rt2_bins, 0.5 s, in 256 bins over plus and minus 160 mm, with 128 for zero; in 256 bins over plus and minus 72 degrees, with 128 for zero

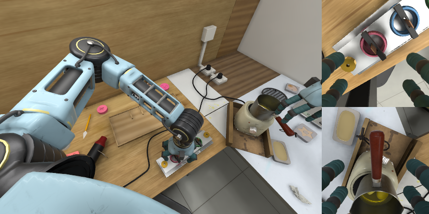R 560 -267 249, 0 0 -100, -50 87 0, 70, tips 19 -43 131, 19 43 132, -19 43 132, -19 -43 132. L 308 50 110, 0 1 -100, 36 -93 -1, 70, tips 19 43 131, 19 -43 131, -19 -43 131, -19 43 131. Base. Head 26 51. Camera 122 32 627, 56 27 -78, 44 -90 0

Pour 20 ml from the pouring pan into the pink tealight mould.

0 128 128 128 128 128 128 94 128 128 128 128 128 128 128 128 128 128 128 128 120 122 128 128 128 68 96 128 128 128 128 128 128 128 128 128 128 128 128 128 128 128 128 128
